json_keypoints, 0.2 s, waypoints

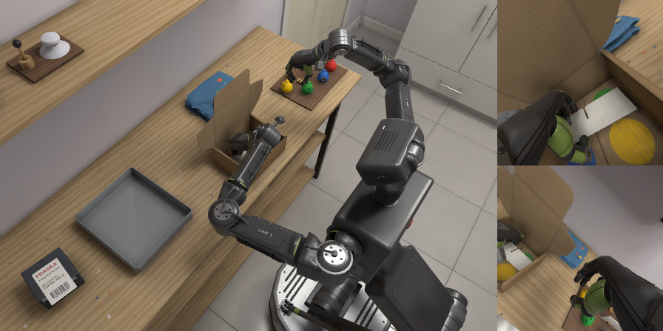R 475 -271 1020, 1 0 -100, 99 14 1, 24, tips 15 27 124, 23 66 126, 6 66 125, -10 40 66, -22 39 59. L 516 -22 819, -1 0 -100, -100 -2 1, 32, tips 15 -15 109, 16 -79 109, 6 -45 64, -10 -42 57, -22 -42 52. Base. Camera -9 694 2015, 33 -47 -82, -80 -61 3
{"right": {"points": [474.0, -271.3, 1140.0, 453.1, -274.0, 1019.8, 496.4, -267.8, 1020.1], "thumb": [15.2, 27.3, 124.3], "index": [23.5, 66.1, 125.5], "middle": [6.0, 66.1, 125.5], "ring": [-9.9, 40.2, 65.8], "little": [-21.6, 39.0, 59.5]}, "left": {"points": [517.5, -22.2, 939.2, 490.3, -22.5, 819.5, 542.4, -21.5, 819.0], "thumb": [15.4, -14.6, 108.6], "index": [15.6, -78.6, 109.0], "middle": [6.3, -44.7, 64.3], "ring": [-10.4, -41.5, 57.4], "little": [-21.9, -41.6, 52.2]}, "base": [0.0, 0.0, 0.000]}

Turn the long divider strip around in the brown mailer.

{"right": {"points": [473.9, -271.2, 1139.9, 452.8, -274.1, 1019.8, 496.4, -267.8, 1020.1], "thumb": [15.3, 27.1, 124.3], "index": [23.3, 66.2, 125.5], "middle": [6.0, 66.2, 125.4], "ring": [-9.9, 40.1, 65.9], "little": [-21.4, 38.9, 59.6]}, "left": {"points": [515.9, -21.8, 950.0, 496.4, -22.0, 830.2, 533.1, -21.3, 829.9], "thumb": [15.7, -18.9, 108.0], "index": [16.0, -74.3, 108.2], "middle": [6.3, -44.8, 64.4], "ring": [-10.6, -41.7, 57.3], "little": [-21.2, -40.8, 52.6]}, "base": [0.1, -0.1, 0.000]}
